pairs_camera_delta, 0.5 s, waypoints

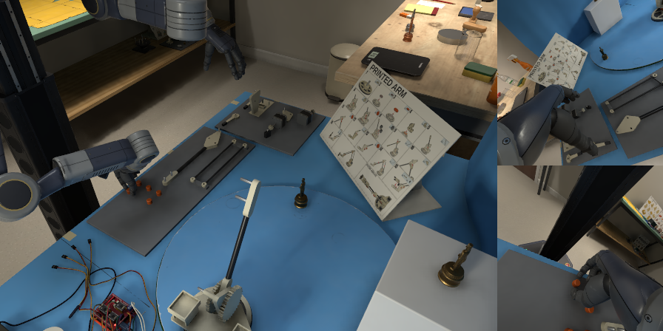R -354 68 1149, 0 76 65, -71 -45 54, 13, tips 15 27 124, 15 65 125, 7 44 74, -10 40 66, -22 39 60. L -84 -296 1222, 1 76 65, -87 -31 38, 96, tips 15 12 123, 21 -106 124, 4 -106 125, -13 -107 122, -28 -104 102. Base. Camera 816, -1 -76 -65

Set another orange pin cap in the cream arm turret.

R: position x=+0 y=+1 z=+1 rotation rx=+0.2 ry=+0.7 rz=-0.1 grip=-12 thumb thumb_x=+0 thumb_y=+8 thumb_z=+0 index index_x=+1 index_y=-8 index_z=+1 middle middle_x=+0 middle_y=-1 middle_z=-1 ring ring_x=+0 ring_y=+0 ring_z=+0 little little_x=+0 little_y=+0 little_z=+0 | L: position x=+0 y=+0 z=-1 rotation rx=+0.0 ry=-0.1 rz=+0.2 | base forward=+0 left=+0 turn_left=+0.0
